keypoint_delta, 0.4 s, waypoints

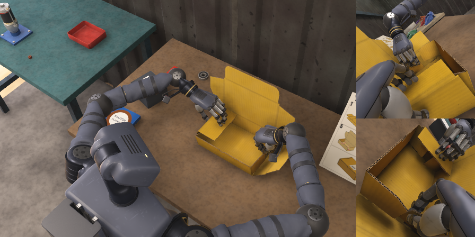R 198 1324 920, 9 99 13, -79 -1 62, 0, tips 17 40 123, 20 51 124, 8 50 125, -12 49 121, -27 48 109. L 17 1297 1047, 35 90 -26, -70 43 57, 57, tips 15 -15 125, 21 -85 125, 4 -88 125, -12 -80 121, -28 -78 109. Base. Camera 1370, -7 77 64, 100 9 0

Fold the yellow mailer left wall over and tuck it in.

R504515502499500495499500495t504537478i499481490m497489495r500497499l500500499 L520524487466498522452537534t500494500i500501500m500500501r500499500l500510500 B500500500
